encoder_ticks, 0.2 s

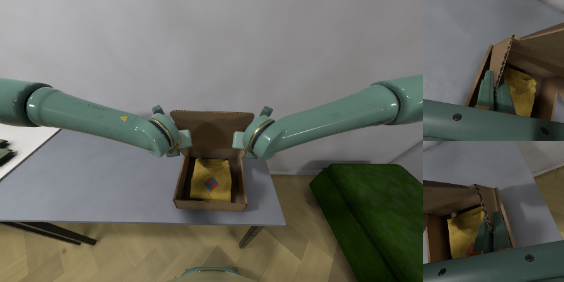R joints 111 31 -116 127 79 -93 142, 474 -124 260, 63 -6 -77, -14 -99 -4, 3. L joints 110 32 -115 125 76 -89 138, 481 115 259, 63 1 -78, 12 -99 8, 3. Torso joints 384. Base. Head 0 45. Camera 132 0 623, 71 0 -71, 0 -100 0
3311,2400,729,3490,2943,991,3662,3,3295,2408,743,3474,2917,1031,3623,3,384,0,0,2048,2047,2560

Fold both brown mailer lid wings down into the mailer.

3296,2390,707,3528,2888,951,3737,5,3275,2402,722,3508,2858,993,3695,5,384,0,0,2048,2048,2560
